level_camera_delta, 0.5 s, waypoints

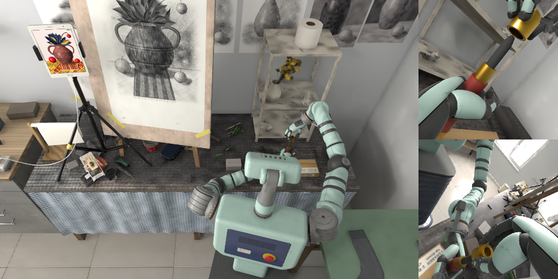R 430 1117 1002, 0 100 -1, -99 0 -14, 18, tips 13 23 104, 20 52 105, 5 54 105. L 482 1239 996, 100 9 0, 0 -4 -100, 0, tips 29 -55 86, 17 -33 55, 5 -33 54. Base. Camera 1382, 0 75 66, 100 0 0

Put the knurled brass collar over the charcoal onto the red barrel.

R499540500497485501485t502524492i498489496m500488495 L500500500500500500500t500499499i502492492m501492494 B500500500
